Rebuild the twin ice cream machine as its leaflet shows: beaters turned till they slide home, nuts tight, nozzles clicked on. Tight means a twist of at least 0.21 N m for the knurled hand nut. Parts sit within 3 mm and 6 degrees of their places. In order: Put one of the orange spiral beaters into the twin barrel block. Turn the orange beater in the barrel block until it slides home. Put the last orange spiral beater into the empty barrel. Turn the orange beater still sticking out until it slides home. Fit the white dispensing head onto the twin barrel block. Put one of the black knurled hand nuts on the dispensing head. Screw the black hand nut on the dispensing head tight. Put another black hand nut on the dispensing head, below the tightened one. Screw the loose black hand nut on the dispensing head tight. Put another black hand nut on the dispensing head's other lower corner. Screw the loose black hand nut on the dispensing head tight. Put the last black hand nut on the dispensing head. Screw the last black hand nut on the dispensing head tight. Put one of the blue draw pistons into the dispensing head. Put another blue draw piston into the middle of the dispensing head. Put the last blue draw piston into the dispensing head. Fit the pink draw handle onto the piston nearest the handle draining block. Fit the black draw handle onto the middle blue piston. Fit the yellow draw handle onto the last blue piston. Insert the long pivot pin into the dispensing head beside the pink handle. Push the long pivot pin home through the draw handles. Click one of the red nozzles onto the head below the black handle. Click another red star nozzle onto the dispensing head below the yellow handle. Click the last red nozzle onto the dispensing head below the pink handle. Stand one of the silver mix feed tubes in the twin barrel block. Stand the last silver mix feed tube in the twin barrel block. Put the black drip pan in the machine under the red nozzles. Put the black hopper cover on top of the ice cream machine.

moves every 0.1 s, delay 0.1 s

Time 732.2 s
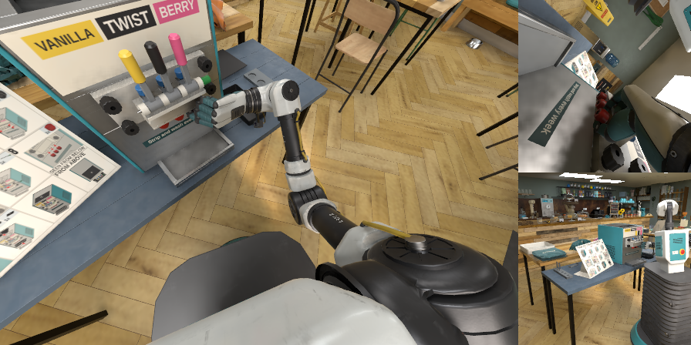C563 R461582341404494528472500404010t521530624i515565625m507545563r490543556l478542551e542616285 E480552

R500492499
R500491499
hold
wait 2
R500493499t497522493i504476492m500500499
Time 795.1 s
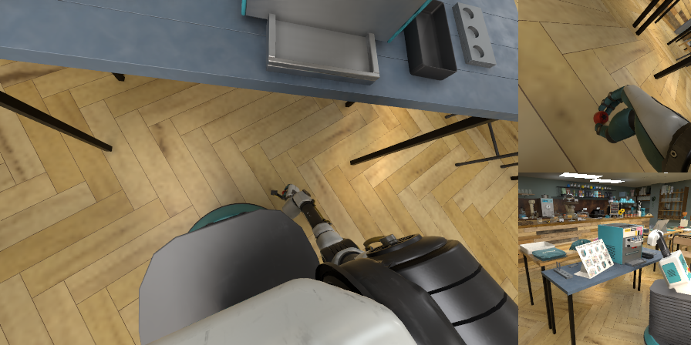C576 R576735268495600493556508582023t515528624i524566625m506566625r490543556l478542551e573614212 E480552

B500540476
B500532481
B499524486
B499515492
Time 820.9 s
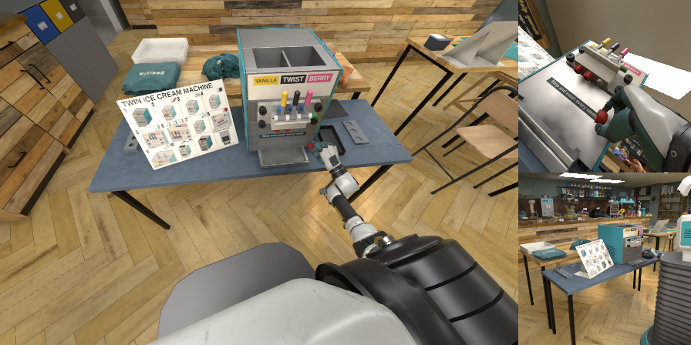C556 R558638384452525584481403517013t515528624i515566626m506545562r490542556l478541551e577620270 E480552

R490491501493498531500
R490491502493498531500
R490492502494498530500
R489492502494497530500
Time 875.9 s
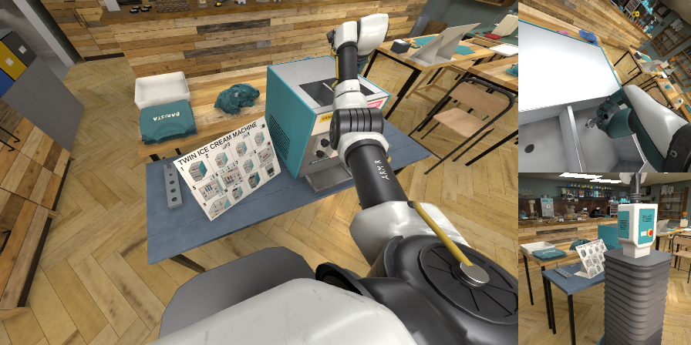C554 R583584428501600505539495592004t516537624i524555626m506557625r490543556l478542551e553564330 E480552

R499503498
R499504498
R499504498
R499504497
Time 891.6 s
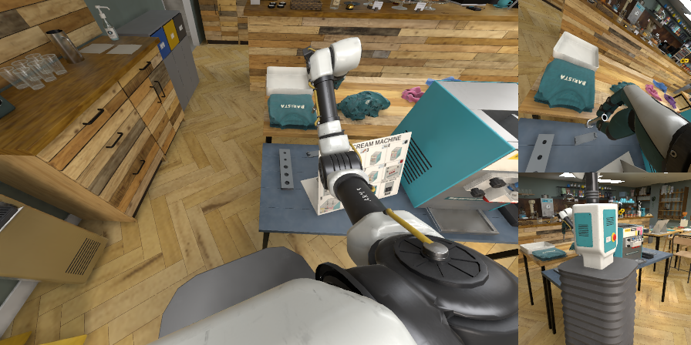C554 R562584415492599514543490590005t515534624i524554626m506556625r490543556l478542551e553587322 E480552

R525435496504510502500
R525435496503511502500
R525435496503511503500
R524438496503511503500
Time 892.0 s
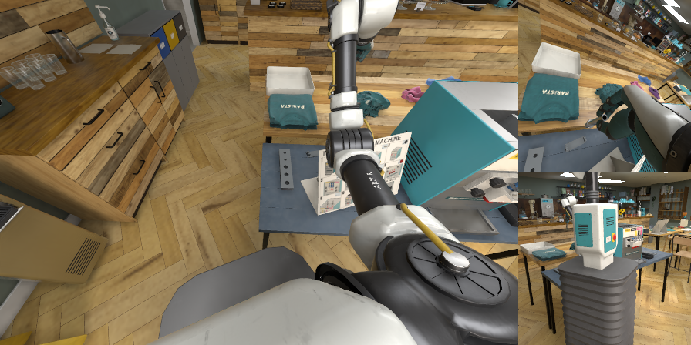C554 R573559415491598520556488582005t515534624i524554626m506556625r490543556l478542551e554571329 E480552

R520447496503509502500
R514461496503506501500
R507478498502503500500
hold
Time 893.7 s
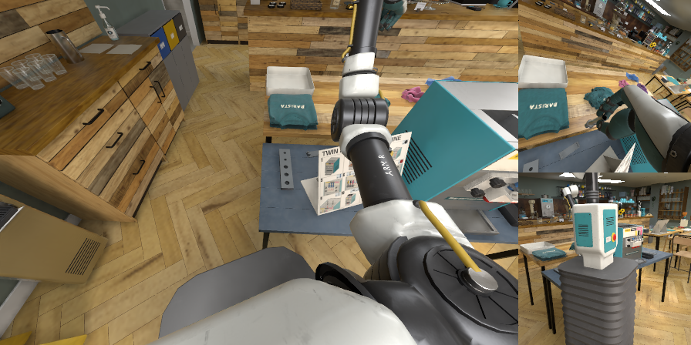C554 R579543414491597524564487576005t515534624i524554626m506556625r490543556l478542551e553558331 E480552

B497486486
B495479479
B494473472
B492467465
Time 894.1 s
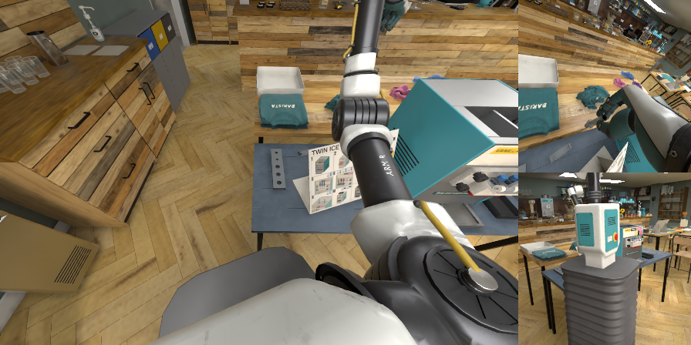C554 R580543414491597524564487576005t515534624i524554626m506556625r490543556l478542551e555558331 E480552

B491462461
B490458457
B489455454
B489455454
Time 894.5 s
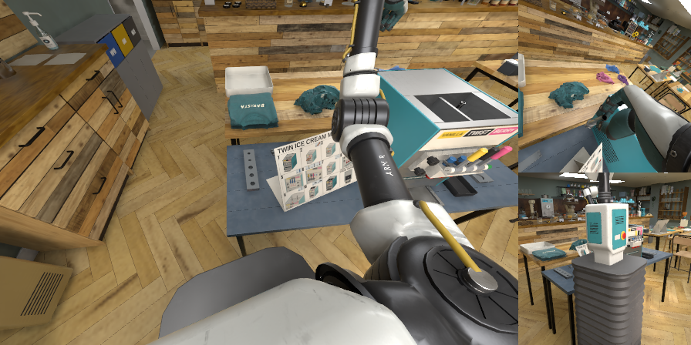C554 R580543414491597524564487576005t515534624i524554626m506556625r490543556l478542551e553558331 E480552

B489456454
B490457456
B490459458
B491463461
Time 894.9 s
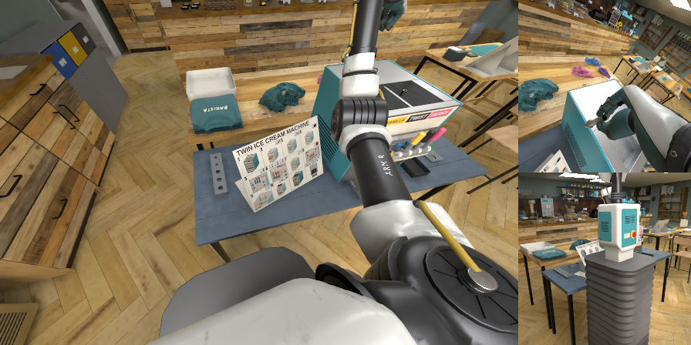C554 R579543414491597525564487576005t515534624i524554626m506556625r490543556l478542551e552558331 E480552

B493468466
B494474474
B495480480
B497488487
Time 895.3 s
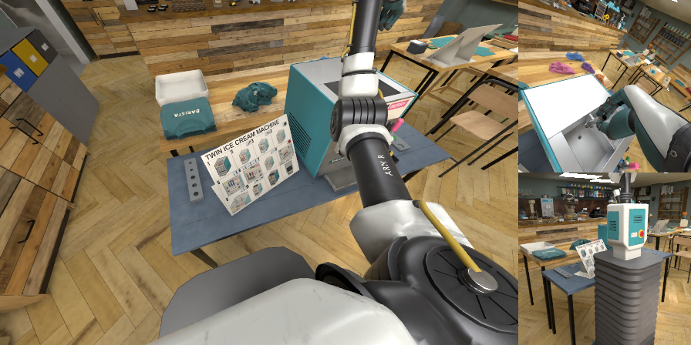C554 R578543414491597524564487576005t515534624i524554626m506556625r490543556l478542551e551558331 E480552

hold
hold
hold
hold
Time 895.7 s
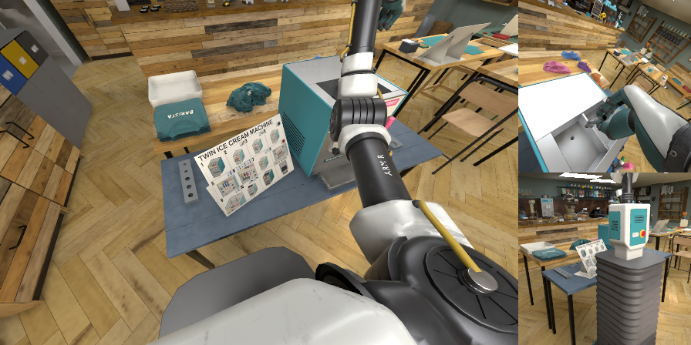C554 R578543414491597525564487576005t515534624i524554626m506556625r490543556l478542551e552558331 E480552

Rt502511497
hold
hold
hold
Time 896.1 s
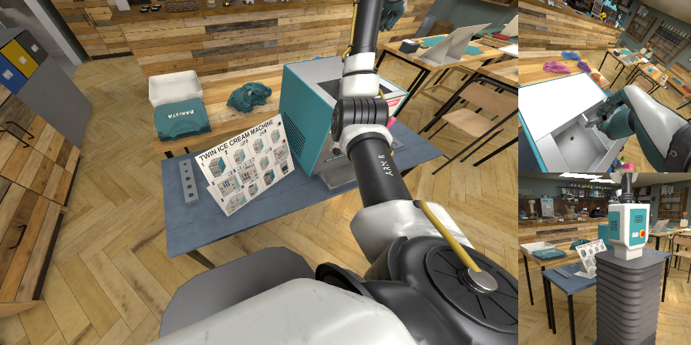C554 R579543414491597524564487576005t515534624i524554626m506555625r490543556l478542551e553558331 E480552

hold
R498509499t501507498i499495498m500496498
R498522499
R497539500
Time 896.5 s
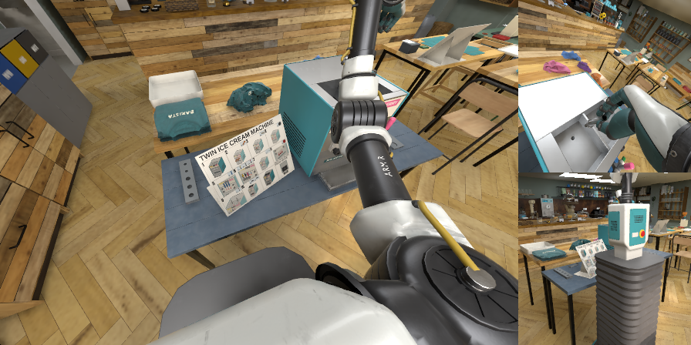C554 R579547414491597525564487576006t515534624i524554626m506555625r490543556l478542551e554562331 E480552

R496549501500499500500
R494556501
R494553501
R495544500
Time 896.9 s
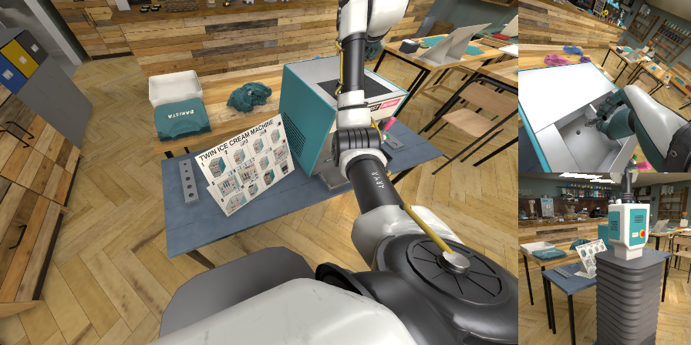C554 R577568415491597524563487576006t515534624i524554626m506555625r490543556l478542551e558579325 E480552

R496531500
R498516499
R499505499500499500500
hold
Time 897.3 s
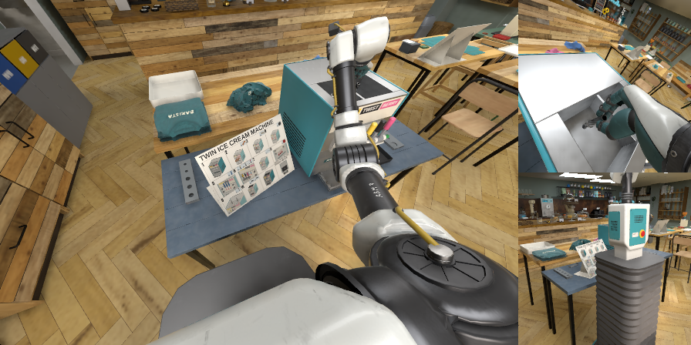C554 R576578416491597524563487577006t515534624i524554626m506555625r490543556l478542551e560584322 E480552

hold
hold
R499498498
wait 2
R499498499
R499499499
R498500500
R498502500501501500500
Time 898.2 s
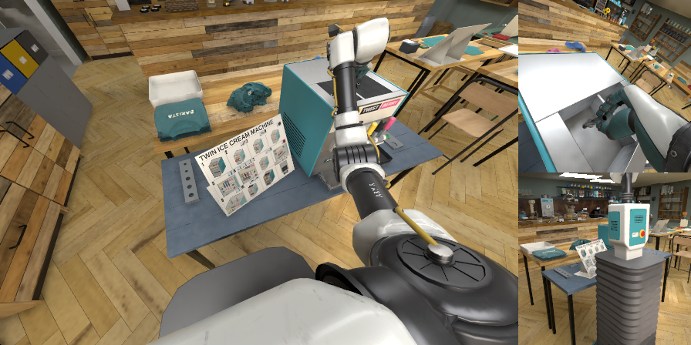C554 R576578416491597524563487577006t515534624i524554626m506555625r490543556l478542551e560585322 E480552

R497503500
R497504500502500499500
R498503500
R499503499
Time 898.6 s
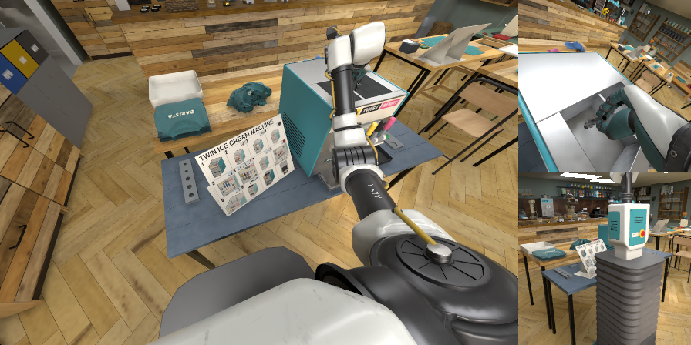C554 R576580417491596526563485576006t515534624i524554626m506555625r490543556l478542551e560587321 E480552

R499502499
R499503499
R499503498
R499503498
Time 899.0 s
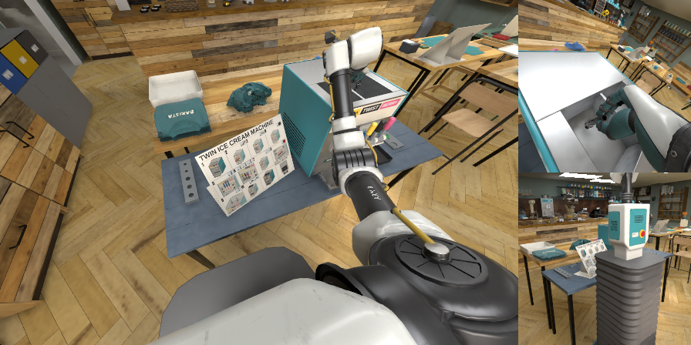C554 R576582417491596526563485576006t515534624i524554626m506555625r490543556l478542551e560588320 E480552

R500502498
Rt502508497r500500501
R499499498
hold
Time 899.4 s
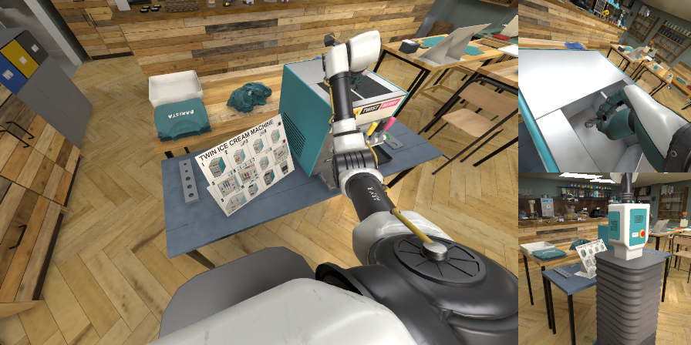C553 R576583417492596526563485576006t515534624i524553626m506555625r490543556l478542551e560588320 E480552

hold
hold
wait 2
R500500498
R500500498499500500500
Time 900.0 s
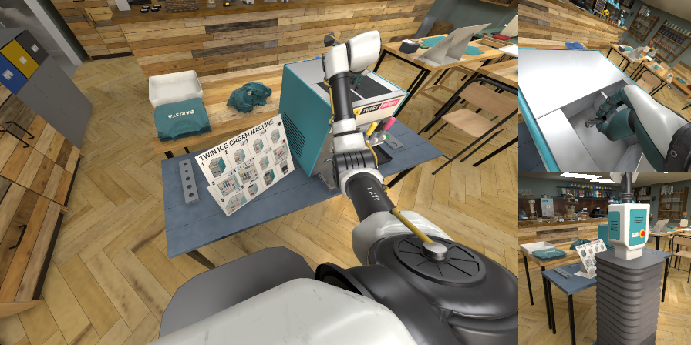C554 R576583417491596526563485576006t515533624i524553626m506555625r490543556l478542551e560588320 E480552

R499499502495500498500
R496498508490500496500t502511498
R494498511487500495500t502512497i499495498m500496498r500500499
R493499511487500495500i498494498
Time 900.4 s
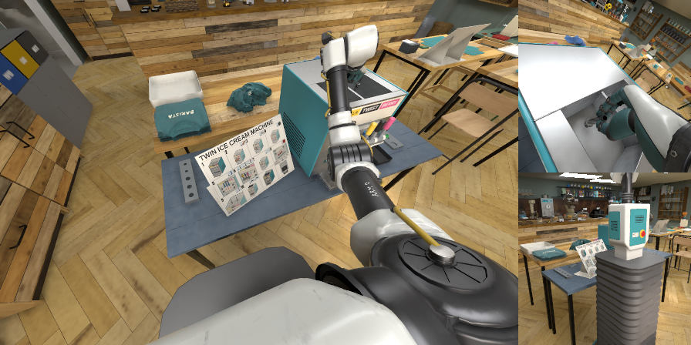C553 R575583419495599516562491578005t515534624i524553626m506555625r490543556l478542551e554581325 E480552

R495501510488501496500m500495498
R496502508490500496500
R497502504494500497500
hold
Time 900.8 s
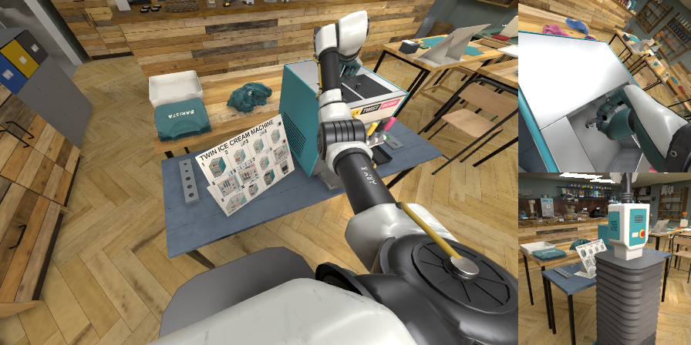C553 R574582422500600503562498578005t515534624i523554626m506555625r490543556l478542551e547570330 E480552

hold
R500503498
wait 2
R500504498
R500506498
R500508498
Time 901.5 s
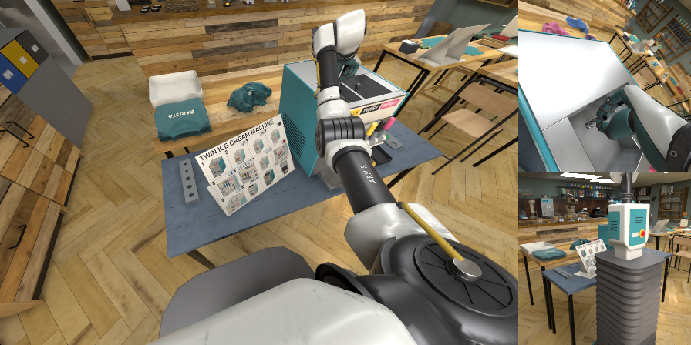C553 R574582422501600503562498578005t515534624i523554626m506555625r490543556l478542551e547570330 E480552

R499510498
R500510499
R499508499
R500507498t498511497i500498499
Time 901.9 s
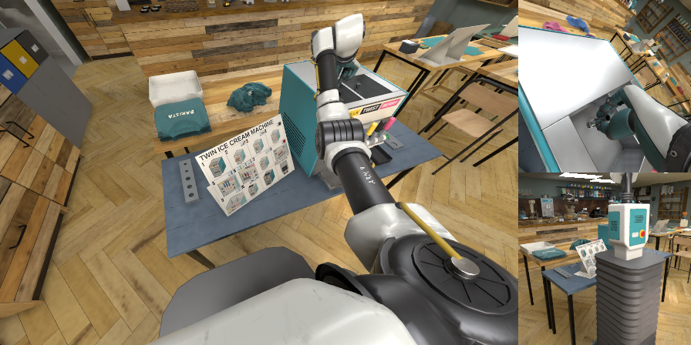C553 R574585422501600502562498578003t518535624i523550625m506556625r490543556l478542551e547571330 E480552

R499507498
R500509498
R500507498t497508497i500498499m499493497
R500501498t500506498i499496499m500497499
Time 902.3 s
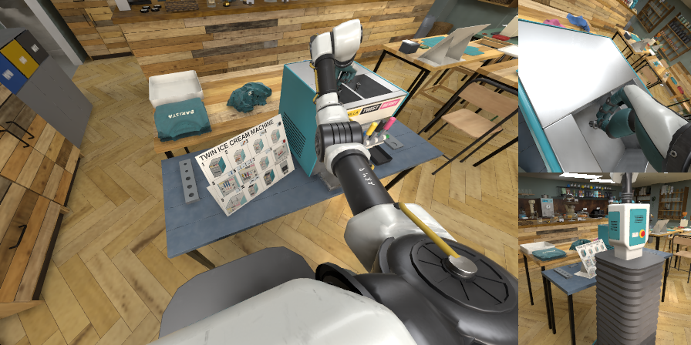C554 R574589422501600502562498578000t515541623i523550625m506551623r490543556l478542551e547573329 E480552

R500499497t500499502i500500501m500499502r500497510l501497509
hold
Rt500501501
R499498499t500501500i500499500
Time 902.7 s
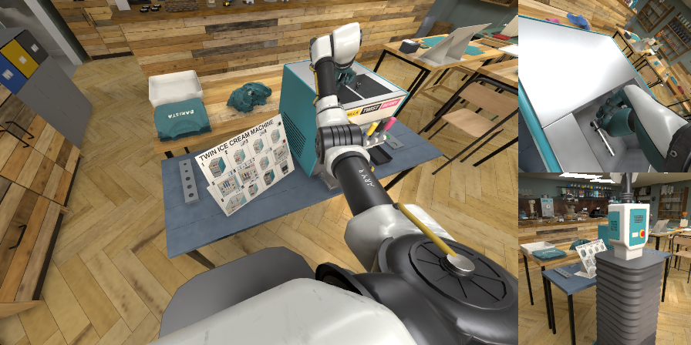C554 R574589422501600502562498578000t515539624i523551626m506550625r490540565l479539559e547574329 E480552

Rt500505498i500497499m500498499l500501500
Rt501510497i499494498m500496498r500500497l500500498
Rt501511496m500495497l501500497
Rt500503499i499498499m500499499r500500497l501500497
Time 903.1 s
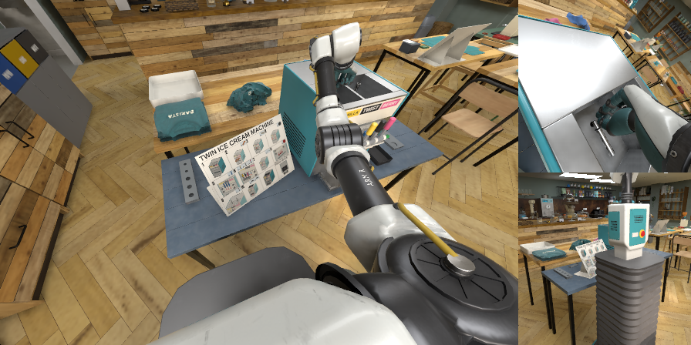C554 R574589422501600502562498578000t515542624i524550625m506550625r490540564l479539558e547574329 E480552

Rr500500497l501500497
Rl500501498
Rr500501498
hold
hold
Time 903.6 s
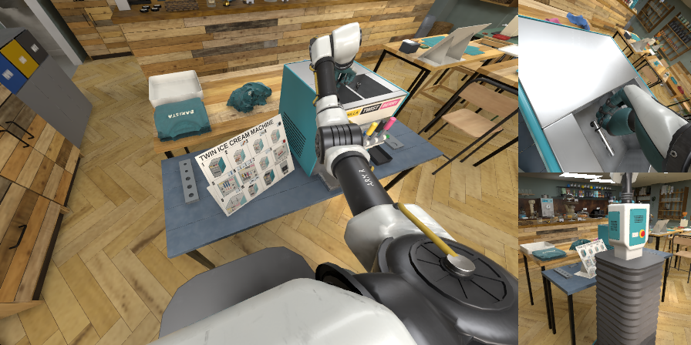C554 R574589422501600502562498578000t515541624i524550625m506550625r490541560l479540555e547574329 E480552

R499493498i500499499r500501500
R499487498t500498500i500504500m500504500r500500502l500500501
R499479498t500491501i501511501m500511501r500499503l500499503
R499474496500499500500t500487501i500511501m500515501r500498504l500498503
R500472491500492500500i500511500l500499503
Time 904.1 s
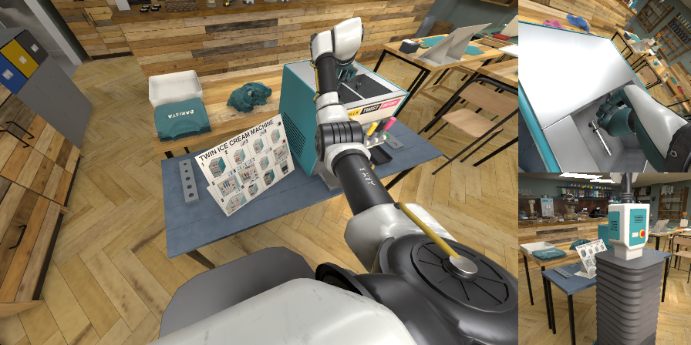C554 R574584422500600502562498578006t515536624i524557626m506557625r490540563l479539557e546570330 E480552

R501474486500484499500t500494500m500506500r500500502
R501481481499478498500
R501488478499474498500i500502500r500501501l500501501
R500493477499471498500
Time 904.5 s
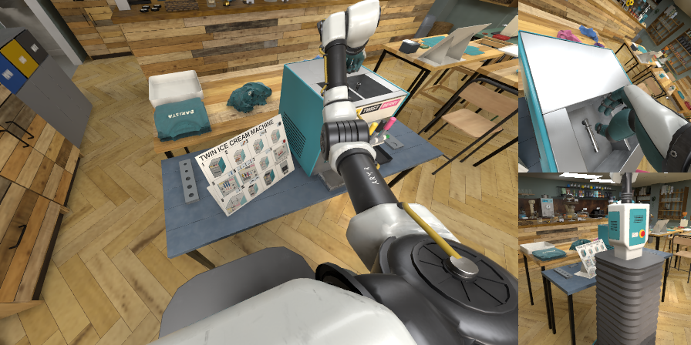C554 R574576417502600502543498590022t515528625i524565625m506566625r490540565l479539559e553574328 E480552

R501494476499470499500
R500494476499470499500
R500494477499471499500
R500494477499471499500
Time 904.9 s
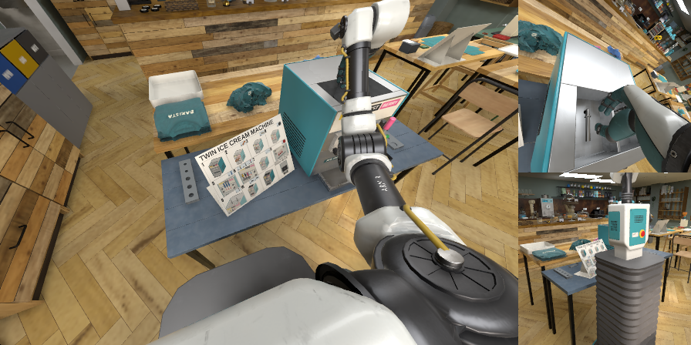C554 R574574408504600502503498600023t515528625i524566625m506566625r490540566l478539560e566578323 E480552

R501494477498472499500
R501495481499476499500
R500496486499482500500
R499497492499490500500
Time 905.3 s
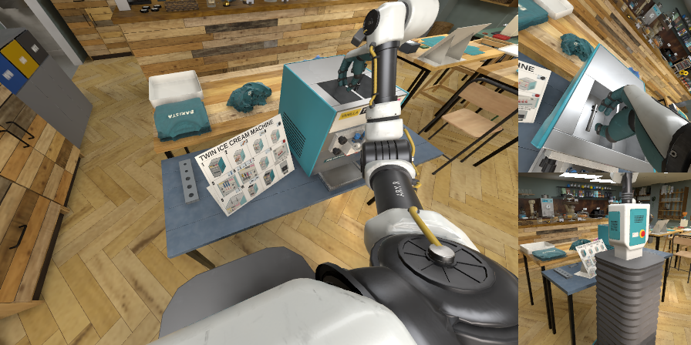C554 R575573400506600502468500595023t515528625i524566625m506566625r490540566l478539560e577577318 E480552

R499497496
hold
hold
hold
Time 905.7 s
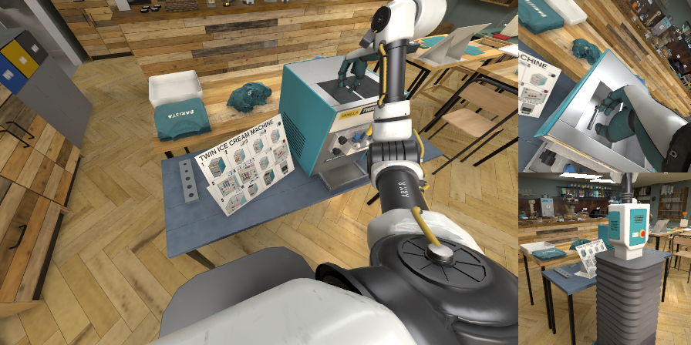C554 R575572399506600502463501593023t515528625i524566625m506566625r490540566l478539560e578577318 E480552

hold
R500498499
hold
hold
hold
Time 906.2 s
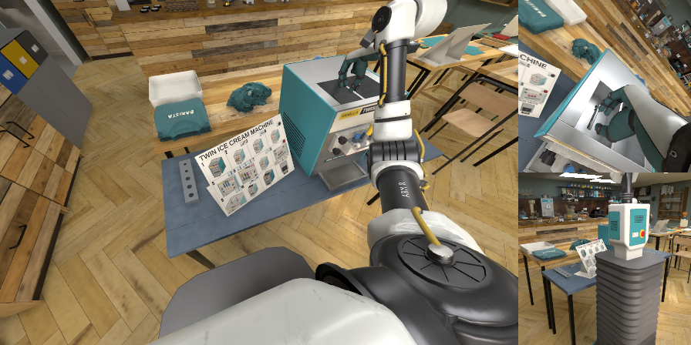C554 R575572399506600502463501593023t515528625i524566625m506566625r490540566l478539560e578577318 E480552

R499496498
R500489498e502491499
R500481498e501482498
R499472498501500500500e500474498
R499470498e498472500
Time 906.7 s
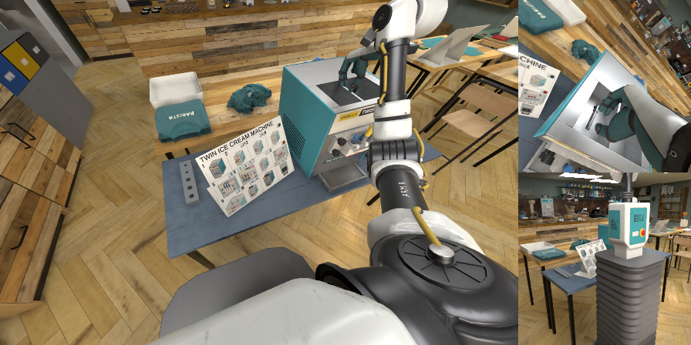C553 R575572400505600502463500593023t515528625i524566625m506566625r490540566l478539560e577575319 E480552

R499472499e497473501
R499475499e498475500
R499478499e500477499
R499479499e501478499
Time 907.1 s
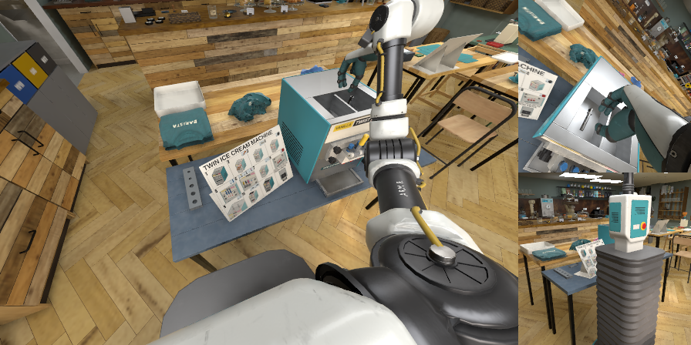C552 R574571402506600502463500593023t515528625i524566625m506566625r490540566l478539560e575574321 E480552

R499480499e501479499
R499483498e502481497
R499490498e503488497
Re503495497
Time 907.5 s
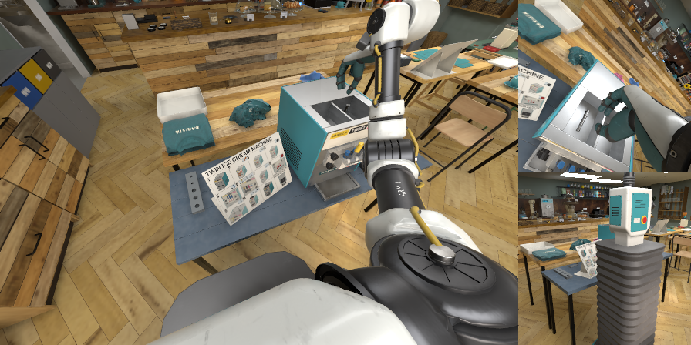C552 R574572403506600502463500593023t515528625i524566625m506566625r490540566l478539560e575576321 E480552

hold
hold
hold
hold
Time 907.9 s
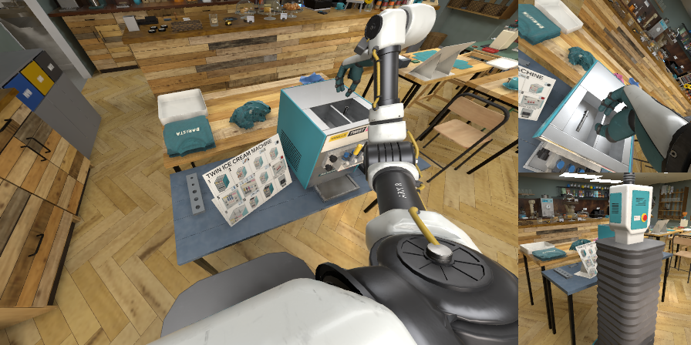C552 R574574403506600502463500593023t515528625i524566625m506566625r490540566l478539560e575577320 E480552

R499497498500500500500 B500499501
B498497503
B496493506
B495488510
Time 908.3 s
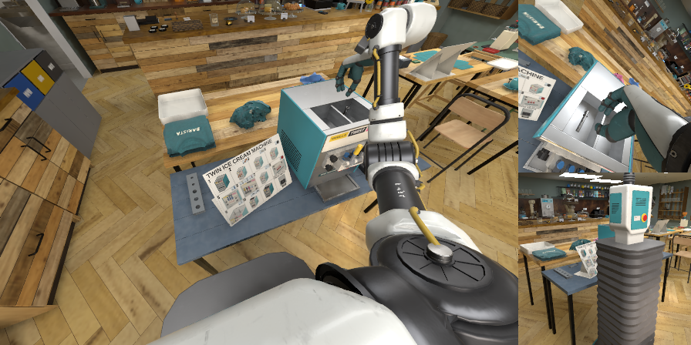C552 R574573403506600502463500593023t515528625i524566625m506566625r490540566l478539560e576577320 E480552

B493483514
B491480518
B489476522
B488472524
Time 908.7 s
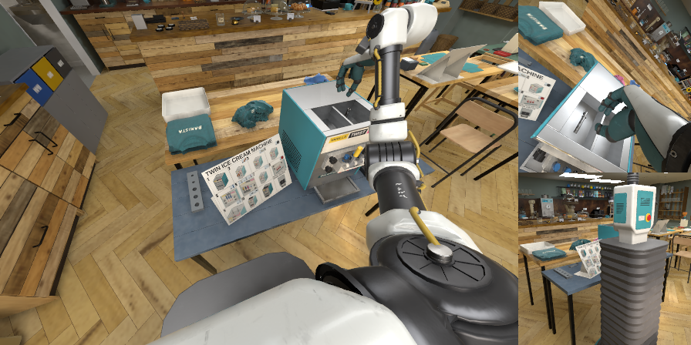C552 R575573403505600502463500593023t515528625i524566625m506566625r490540566l478539560e577577321 E480552

B487469527
B486467529
B485465531
B484462533
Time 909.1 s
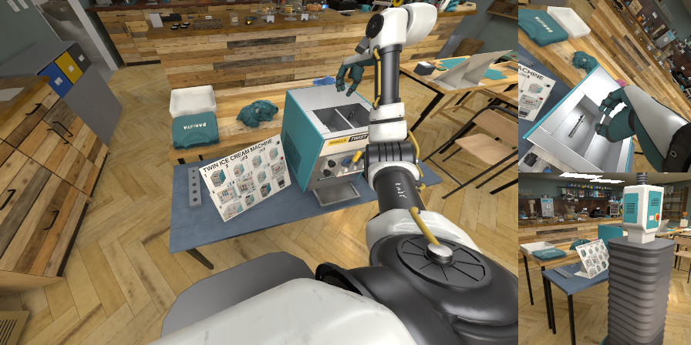C552 R574573403506600502463500593023t515528625i524566625m506566625r490540566l478539560e577577321 E480552

B483460534
B483460535
B483460536
B483459536
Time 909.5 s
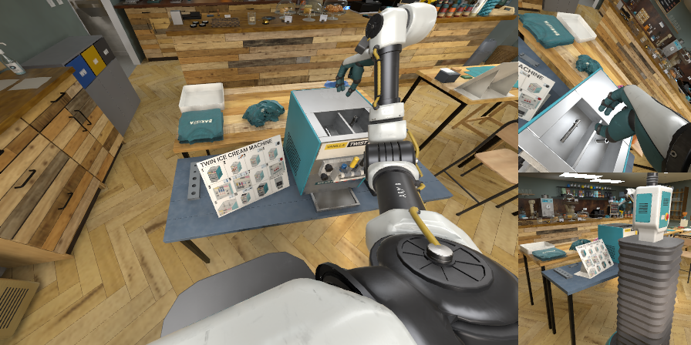C552 R574573403505600502463500593023t515528625i524566625m506566625r490540566l478539560e576577322 E480552

B483459535
B484460534
B484462533
R498498499 B485464532
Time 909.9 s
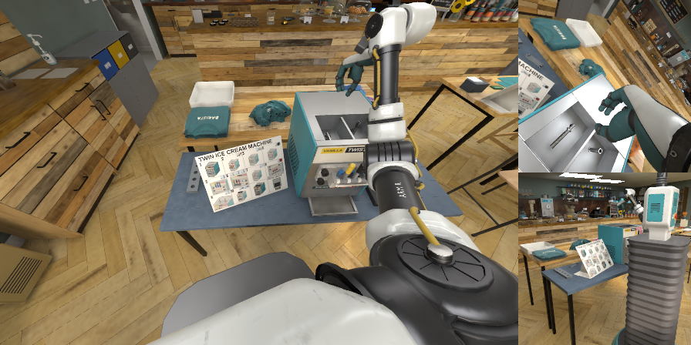C552 R574573403505600502463500593023t515528625i524566625m506566625r490540566l478539560e576577322 E480552

B486466530
B486468528
B487472525
B489474523
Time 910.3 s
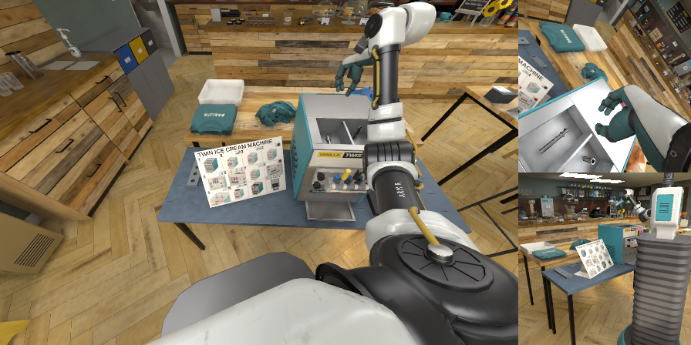C552 R573573403505600502463500593023t515528625i524566625m506566625r490540566l478539560e575577321 E480552

B491478519
B492482516
B494486512
B496490508
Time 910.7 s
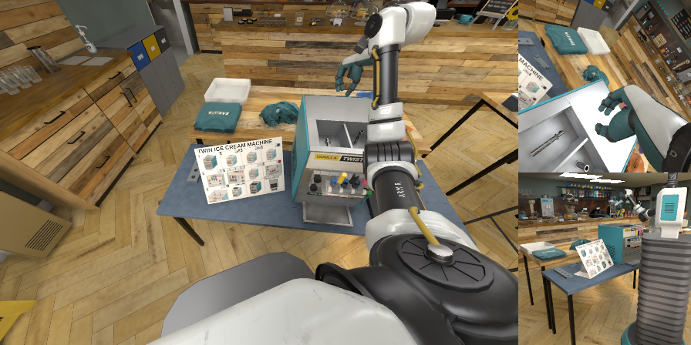C552 R573573403505600502463500593023t515528625i524566625m506566625r490540566l478539560e574577321 E480552

B497495505
hold
hold
hold
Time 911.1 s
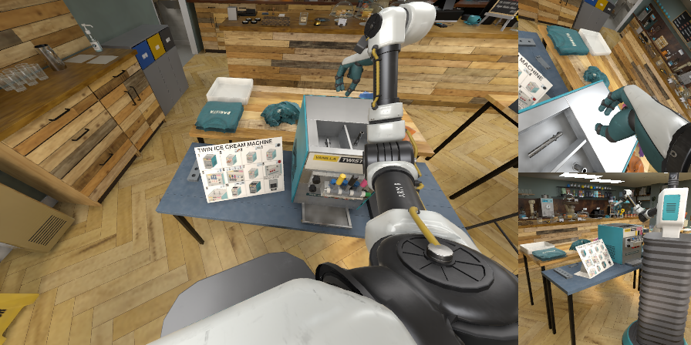C552 R573573403506600502463500593023t515528625i524566625m506566625r490540566l478539560e574577321 E480552

hold
hold
R500503495500494500500
R498509490500487499500
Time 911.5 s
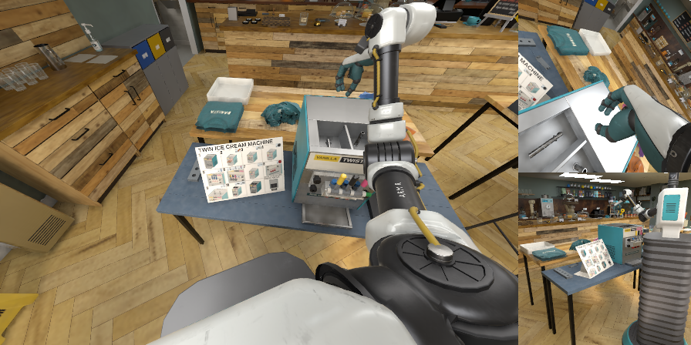C552 R574573403505600502462500593023t515528625i524566625m506566625r490540566l478539560e576577320 E480552

R496516484499479498500
R496520481499473498500
R496523479499470499500
R496524479499469499500
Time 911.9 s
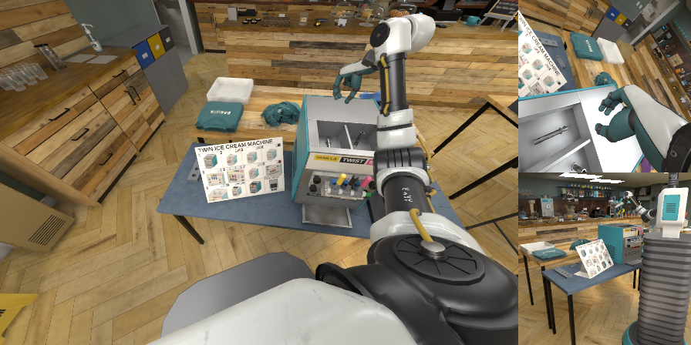C552 R573581397507600503436502577023t515528625i524566625m506566625r490540566l478539560e584579314 E480552

R496524479499469499500
R496524479499469499500
R496525479499469499500
R496524480499470498500
